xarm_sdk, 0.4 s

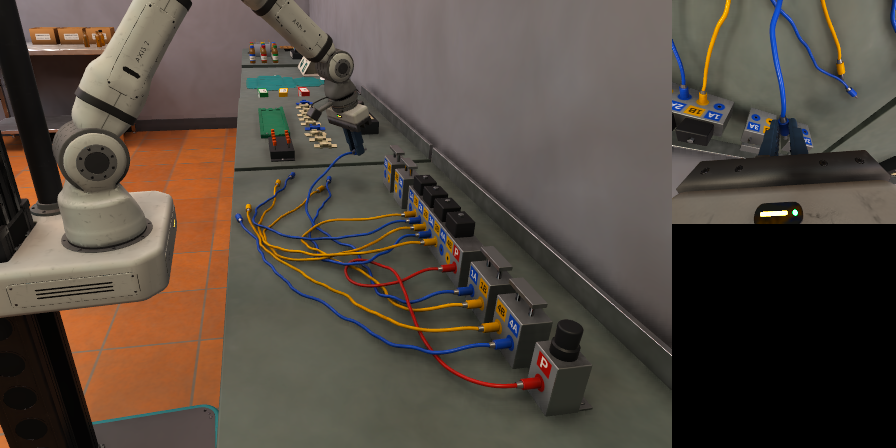R 624 220 1006, 30 15 -94, -45 89 0, 13. Base. Camera 303 -938 1377, 20 88 -44, 98 -22 1
arm.set_servo_cartesian([623.7, 219.5, 1005.7, 179.9, 19.9, -153.5])
arm.set_gripper_position(101)
base.move(0.0, 0.0, 0.0)

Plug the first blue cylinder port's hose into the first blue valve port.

arm.set_servo_cartesian([620.9, 153.6, 993.4, 180.2, 19.6, -171.7])
arm.set_gripper_position(0)
base.move(0.3, 0.0, 0.0)
